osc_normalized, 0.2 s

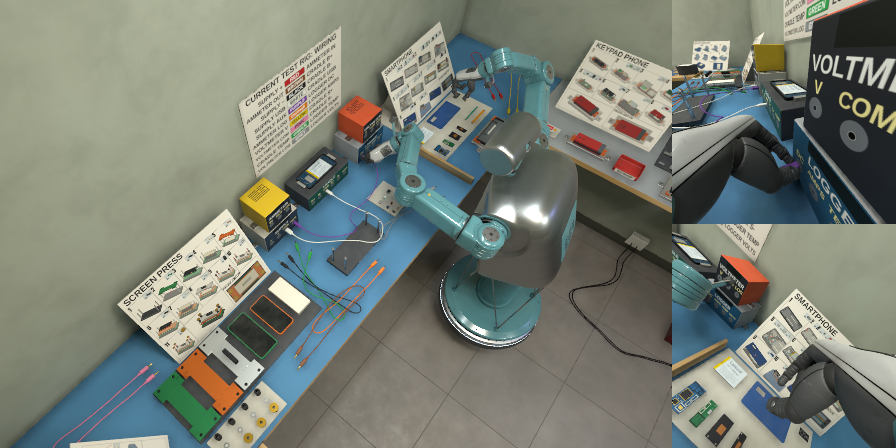R 470 -309 220, 0 4 -100, 100 -7 0, 11, tips 15 28 124, 15 65 125, 6 44 75. L 706 12 41, 64 -11 -76, -17 -99 0, 0, tips 18 -36 124, 18 -57 126, 7 -45 62. Base. Camera 186 1122 1474, 27 -46 -85, -86 -50 -1

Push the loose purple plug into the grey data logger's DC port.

[0.000, 0.000, 0.000, 0.000, 0.000, 0.000, 0.76, 0.000, 0.000, 0.000, 0.000, 0.000, 0.000, 0.000, 0.000, 0.000, -0.023, 0.007, 0.024, 0.000, 0.000, 0.000, 0.98, 0.000, 0.032, 0.008, -0.001, -0.037, 0.012, 0.000, 0.000, 0.000, 0.000, 0.000, 0.000]
